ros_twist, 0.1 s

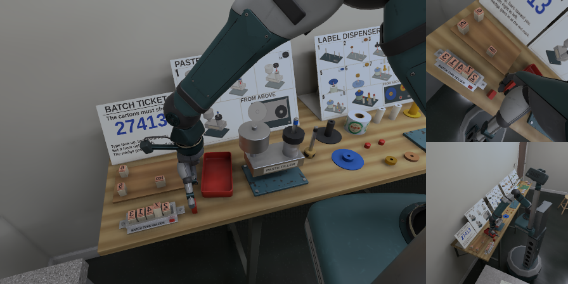R 214 447 78, -59 -12 -80, 78 16 -60, 54, tips 15 -13 123, 23 73 99, 5 40 64. Camera -148 335 576, 75 10 -66, 6 -100 -7

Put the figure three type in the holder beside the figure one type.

twist: {linear: {x: 0.010, y: -0.012, z: -0.092}, angular: {x: 0.00, y: 0.00, z: 0.14}}
gripper: {position: 0.054}
thumb: {thumb_x: 0.000, thumb_y: 0.000, thumb_z: 0.000}
index: {index_x: 0.000, index_y: 0.000, index_z: 0.000}
middle: {middle_x: 0.000, middle_y: 0.000, middle_z: 0.000}
